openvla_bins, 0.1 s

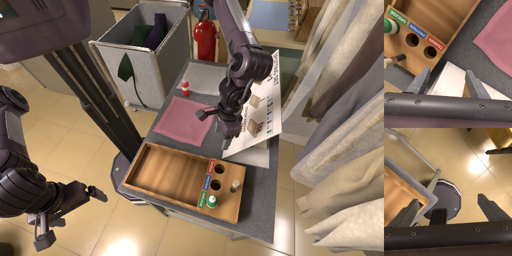R -309 232 495, 6 56 83, -85 46 -25, 110. L 103 36 612, -3 63 78, -21 -76 61, 66. Base. Camera 701, -6 -56 -83

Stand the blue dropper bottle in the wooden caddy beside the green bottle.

128 128 128 128 128 128 255 133 109 138 132 143 147 152 128 128 128
